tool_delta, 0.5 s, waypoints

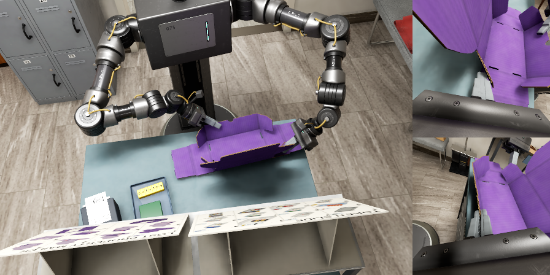R -57 1226 875, 81 55 -18, 18 -53 -83, 3. L 194 1222 746, -69 70 -18, -25 0 97, 0. Base. Camera 1279, -7 83 55, 100 8 0

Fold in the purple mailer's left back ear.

R500500500500500501498 L544520528516504485500 B500500500
